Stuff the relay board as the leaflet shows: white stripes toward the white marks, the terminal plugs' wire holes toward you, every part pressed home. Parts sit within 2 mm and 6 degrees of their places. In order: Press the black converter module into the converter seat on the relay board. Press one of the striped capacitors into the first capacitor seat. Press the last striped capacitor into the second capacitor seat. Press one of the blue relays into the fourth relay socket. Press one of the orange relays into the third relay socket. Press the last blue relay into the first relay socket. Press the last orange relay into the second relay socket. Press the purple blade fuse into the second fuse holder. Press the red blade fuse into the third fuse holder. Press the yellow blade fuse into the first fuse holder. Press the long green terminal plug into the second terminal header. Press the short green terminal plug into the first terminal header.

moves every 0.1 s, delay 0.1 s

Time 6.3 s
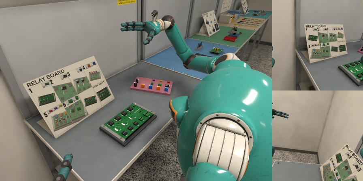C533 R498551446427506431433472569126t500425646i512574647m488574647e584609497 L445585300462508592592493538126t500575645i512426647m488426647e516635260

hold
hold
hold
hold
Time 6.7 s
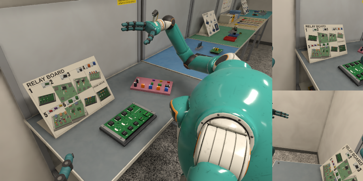C533 R499551447427506431433472569126t500425646i512574647m488574647e584609498 L446585301462508592592493538126t500575645i512426647m488426647e516635260

hold
R502501503t500506500i500494500m500494500
R505504506t500512500i500488500m500488500
R512507513500500498500t500511500i500489500m500489500
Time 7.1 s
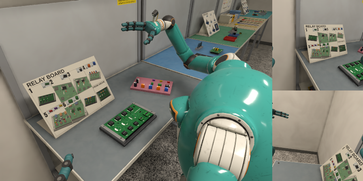C533 R499552447427506431433472569124t500429646i512570647m488570647e585610498 L446585301462508592592493538126t500575645i512426647m488426647e516635260

R519511520500500494500t500509499i500490499m500490499
R526516528501501488500t500507500i500489500m500489500
R532520535501502482500t500506500i500489500m500489500
R536523540502504475500t500506500i500488500m500488500
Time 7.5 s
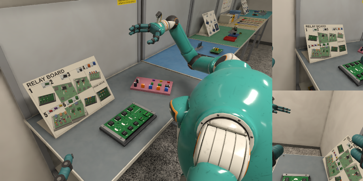C533 R509558457428516433431480569097t500441646i512555647m488555647e598608500 L446585301462508592592493538126t500575645i512426647m488426647e516635260

R538527541502506469500t500507500i500489500m500489500
R538529540503509465500t500507500i500489500m500489500
R537531540504512463500t500508500i500488500m500488500
R535534539506516462500t500509500i500488500m500488500
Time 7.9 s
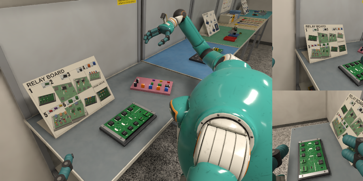C533 R525571476436550441437510577075t500449646i512542647m488542647e615594502 L446585301462508592592494538126t500575645i512426647m488426647e516635260

R533538537508519463500t500509500i500488500m500488500
R532541534509520465500t500509500i500488500m500488500
R530544532510521467500t500510500i500489500m500489500
R527547529512522470500t500512500i500494500m500494500
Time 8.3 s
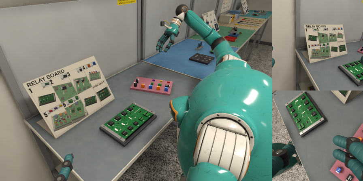C533 R540589492460584464472526592050t500460646i512527647m488527647e626579500 L446585301462508592592493538126t500575645i512426647m488426647e516635260

R524551526513522474500t500512500i500496500m500496500
R521554523513520479500t500512500
R518557519512518482500t500508498i500492498m500492498
R514560515511515486500t500503500i500499500m500499500e502506499
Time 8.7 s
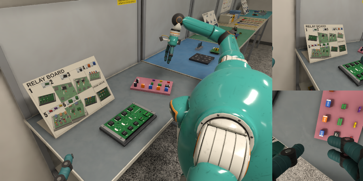C533 R551612504487599490511512599030t500474646i512522647m488522647e630574498 L446585301462508592592493538126t500575645i512426647m488426647e516635260

R511561512509511490500t500502500e500515501
R507557507506507494500e499522502
R504549504504504497500
R502539501502502498500
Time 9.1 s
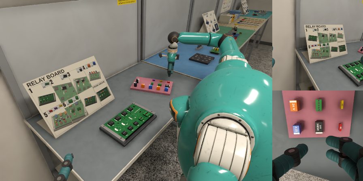C533 R555638509500600502527498596026t500477646i512521647m488521647e629583499 L446585301462508592592494538126t500575645i512426647m488426647e516635260

R501525500
R500512500
hold
R500500500
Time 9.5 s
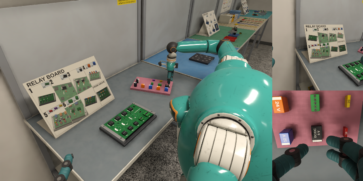C533 R555647509501600503528497596026t500477646i512521647m488521647e629586499 L446585301462508592592494538126t500575645i512426647m488426647e516635260

hold
R499500500
R496502501
R493505502501500501500
R494508502
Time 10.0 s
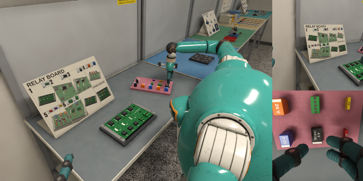C533 R554649509501600504528496596026t500478646i512521647m488521647e628588499 L446585301462508592592493538126t500575645i512426647m488426647e516635260

R497511501
R499514500
R499514500
R500511500
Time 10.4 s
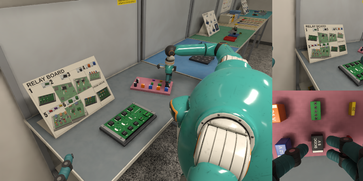C533 R553654510500600504528496596026t500478646i512521647m488521647e627592499 L446585301462508592592493538126t500575645i512426647m488426647e516635260

R500508500
R500505500
hold
hold
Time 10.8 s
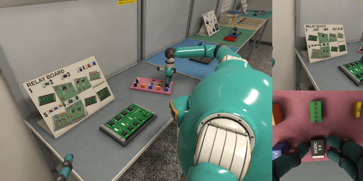C533 R553656510500600504528496596026t500478646i512521647m488521647e627593499 L446585301462508592592494538126t500575645i512426647m488426647e516635260

Rt500504500i500495500m500495500
Rt500505500
Rt500505500i500494500m500494500
Rt500505500i500494500m500494500
Rt500501500i500499500m500499500
R500498500t500505498i500496498m500496498
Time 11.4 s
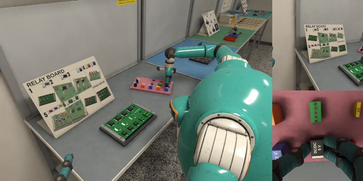C533 R553656510500600504528496596017t500482646i512516647m488516647e627593499 L446585301462508592592494538126t500575645i512426647m488426647e516635260

R500496500t500509496i500494497m500494497
R500493500t500512495i500492496m500492496
R500491500i500492497m500492497
R500489500i500491497m500491497
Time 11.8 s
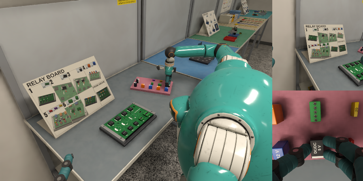C533 R553654510500600504528496596015t500483645i512515646m488515646e627592499 L446585301462508592592493538126t500575645i512426647m488426647e516635260

R500488500
hold
R500498500
hold
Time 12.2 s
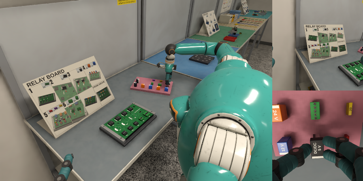C533 R553650510500600504528496596015t500483645i512515646m488515646e627590499 L446585301462508592592493538126t500575645i512426647m488426647e516635260

hold
R498494498500497500500t500512495i500490497m500490497
R496489495500492499500t500513495
R492486489500483499500
R487486483499474500500
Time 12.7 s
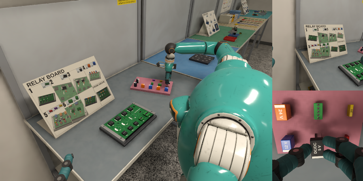C533 R552647508501600504519496598015t500483645i512515647m488515647e626589500 L446585301462508592592494538126t500575645i512426647m488426647e516635260

R483487477499465500500
R481488473500459499500
R479490471500457499500
R478492470499456499500
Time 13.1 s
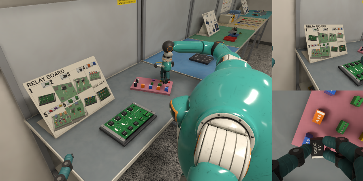C533 R544641498499600504465496594015t500483645i512515647m488515647e618592502 L446585301462508592592493538126t500575645i512426647m488426647e516635260

R478494471499455500500
R479494471500455500500e474504503
R479495471500455500500e472499503
R479496471500455500500e471502501
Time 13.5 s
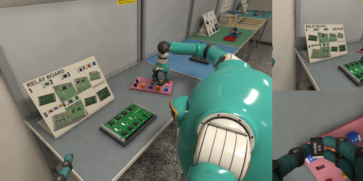C533 R535639485497600504414496550015t500483645i512515647m488515647e606594503 L446585301462508592592493538126t500575645i512426647m488426647e516635260

R478497470500455500500e470499500
R478497471500456500500e469497499
R479498471500456500500
R479499471500455500500e469500496
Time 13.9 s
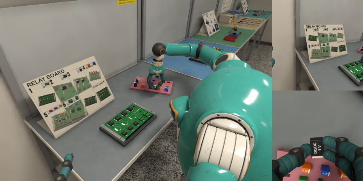C533 R525637472496600502401496485015t500483645i512515647m488515647e592595502 L446585301462508592592494538126t500575645i512426647m488426647e516635260

R479499471500455500500e469496496
R479499471500455500500e468499494
R479501471500455500500
R478500471500456501500
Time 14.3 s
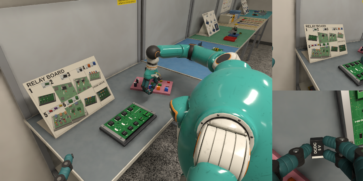C533 R516637459495600500433497425015t500483645i512515647m488515647e577594500 L446585301462508592592493538126t500575645i512426647m488426647e516635260

R479502471500456501500
R479502471500455501500
R479503471500455501500
R478504471499455500500
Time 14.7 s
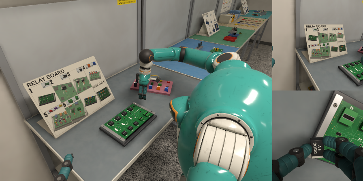C533 R507638446495600497495497400015t500483645i512515647m488515647e564596494 L446585301462508592592494538126t500575645i512426647m488426647e516635260

R478506471499455500500
R479508471500456501500
R482510475500461501500
R485512480499469501500
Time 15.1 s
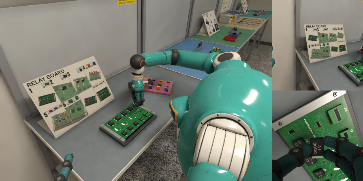C533 R497641433498600495558497419015t500483645i512515647m488515647e551598485 L446585301462508592592493538126t500575645i512426647m488426647e516635260

R491514487499480501500
R496515494500491500500
R499510499500497500500
R500504500
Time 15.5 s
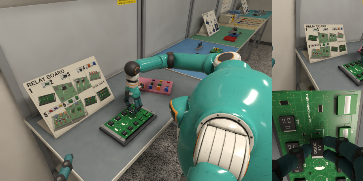C533 R494647428499600494577497436015t500483645i512515647m488515647e548600482 L446585301462508592592494538126t500575645i512426647m488426647e516635260

hold
hold
R501500500502501497500
R502501500504501495500
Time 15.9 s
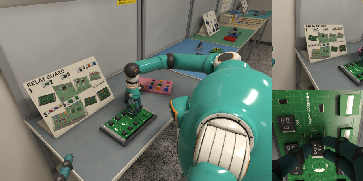C533 R494647428501600495577496436015t500483645i512515647m488515647e548600482 L446585301462508592592494538126t500575645i512426647m488426647e516635260

R502503499504500496500
R501505500
R500507500
R500508500
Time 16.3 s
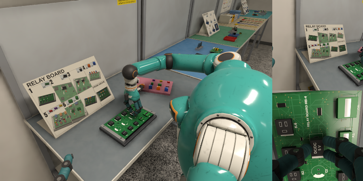C533 R495649428504600499576496436015t500483645i512515647m488515647e546601480 L446585301462508592592493538126t500575645i512426647m488426647e516635260

R499506499
R499504499
R500504500
R500505500
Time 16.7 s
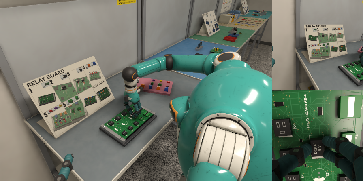C533 R494651428504600499576496436015t500483645i512515647m488515647e546602480 L446585301462508592592494538126t500575645i512426647m488426647e516635260

R500506500
R501507500
R501507500
R500507500
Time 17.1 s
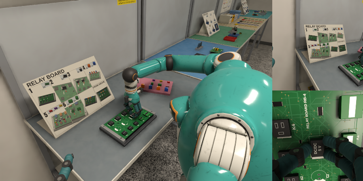C533 R495653428504600498576496436015t500484645i512515647m488515647e546602480 L446585301462508592592493538126t500575645i512426647m488426647e516635260

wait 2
R500502500t500519491i500483493m500483493
R500500500t500518492i500484494m500484494
Rt500506498i500495498m500495498
Rt500499500i500501500m500501500
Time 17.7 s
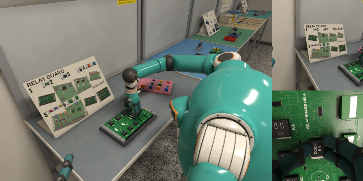C533 R494653428504600498576496436015t500483645i512515647m488515647e546602480 L446585301462508592592493538126t500575645i512426647m488426647e516636260

Rt500498500i500503500m500503500
Rt500497500i500503500m500503500
hold
R500499500
R500493500
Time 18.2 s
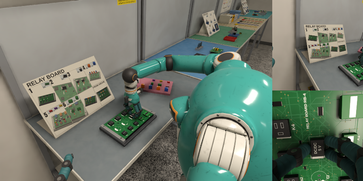C533 R494653428504600499576496436021t500480645i512519647m488519647e546602480 L446585301462508592592494538126t500575645i512426647m488426647e516635260

R500487500i500501500m500501500
R500490500501499502500
R499496499501499504500
R499499499501499503500
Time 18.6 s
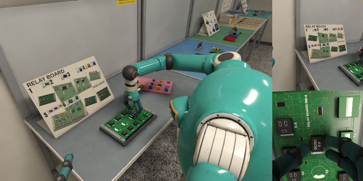C533 R494649428502600499577498436022t500480645i512519647m488519647e546600481 L446585301462508592592494538126t500575645i512426647m488426647e516635260

hold
hold
Rt500503501i500495500m500495500
Rt500504501
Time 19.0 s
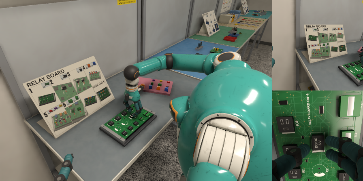C533 R494649428500600500577500437021t500480645i512519647m488519647e546600481 L446585301462508592592494538126t500575645i512426647m488426647e516635260

Rt500504500i500494500m500495500
Rt500506500i500494500m500494500
Rt500506500i500494500m500494500
Rt500505500i500494500m500494500
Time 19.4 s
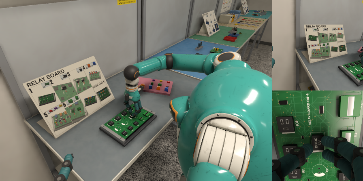C533 R494649428500600500577500437008t500487646i512512647m488512647e546600481 L446585301462508592592494538126t500575645i512426647m488426647e516635260

Rt500506500i500494500m500494500
Rt500506500i500494500m500494500
Rt500501499i500498499m500499499
Rt500508496i500492497m500493497
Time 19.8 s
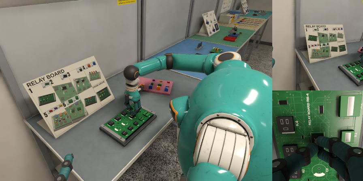C533 R494649428500600500577500437000t500493646i512505647m488506647e546600481 L446585301462508592592494538126t500575645i512426647m488426647e516635260

Rt500518490i500485493m500485493
Rt500527484i500479489m500478489
Rt500526483i500479488m500479488
hold
